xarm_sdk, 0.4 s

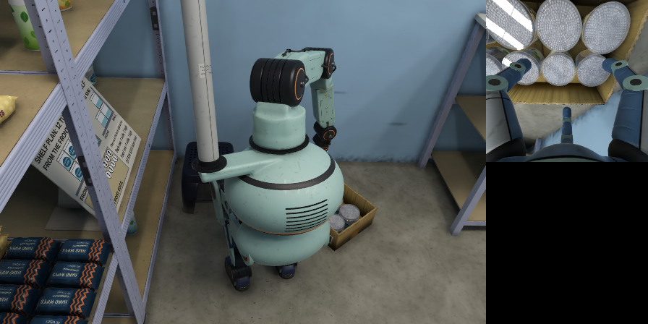R 290 -355 171, 2 0 -100, 99 -12 2, 119, tips 0 -68 146, 58 33 147, -59 34 147. Base. Camera -855 369 1393, 71 -24 -66, -30 -95 2
arm.set_servo_cartesian([289.7, -354.8, 171.4, 178.6, -0.2, 83.2])
arm.set_gripper_position(712)
arm.move_thumb(0.0, -67.5, 146.4)
arm.move_index(58.2, 33.4, 146.9)
arm.move_middle(-58.7, 33.9, 146.9)
base.move(0.0, 0.0, 0.0)

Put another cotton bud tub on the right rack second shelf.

arm.set_servo_cartesian([277.9, -366.0, 141.0, 178.7, 1.3, 82.1])
arm.set_gripper_position(717)
arm.move_thumb(0.0, -67.6, 146.7)
arm.move_index(58.6, 33.5, 146.8)
arm.move_middle(-59.0, 34.1, 146.9)
